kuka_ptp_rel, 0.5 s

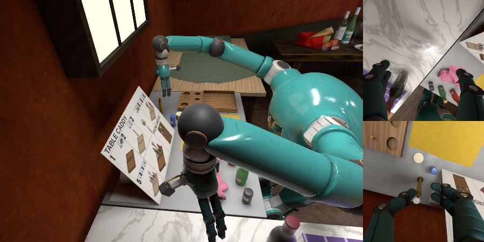R joints 134 51 -83 55 105 -102 -72, 642 -184 193, -1 1 -100, -28 96 1, 28, tips 0 -23 145, 12 22 147, -12 22 147. L joints 151 94 -99 75 -72 111 -50, 497 468 267, 0 -1 -100, 47 -88 1, 126, tips 0 75 145, 12 -74 147, -12 -74 147. Torso joints 348. Base. Camera 510 730 711, 5 -79 -61, -100 -3 -4

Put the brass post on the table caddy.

R: PTP_REL {A1 0.10, A2 -10.21, A3 -0.70, A4 -23.59, A5 -3.31, A6 -1.97, A7 -13.69}
R: GRIP(28.1)
L: PTP_REL {A1 0.08, A2 0.07, A3 0.03, A4 0.15, A5 0.00, A6 0.05, A7 0.10}
SET_base({forward 0.3, left -0.1, turn_left 0.00})
